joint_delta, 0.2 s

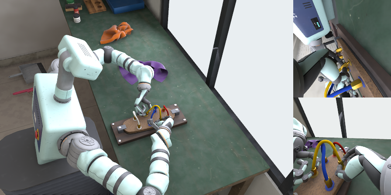R joints 81 86 -70 129 66 -18 97, 509 -104 54, -12 80 -58, 99 15 0, 3, tips 15 27 91, 16 48 91, 6 37 53. L joints 83 47 -55 105 -70 65 37, 461 -60 61, 23 -81 -54, 96 27 0, 2, tips 16 -27 91, 16 -46 92, 5 -38 53. Torso joints 99. Base. Camera 149 -820 1084, 25 62 -74, 93 -38 0

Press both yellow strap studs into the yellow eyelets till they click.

R495503498496501518489497t499508497i501492496m500500500 L467508520514512486467498t500488495i502512492m500500500 B500500500
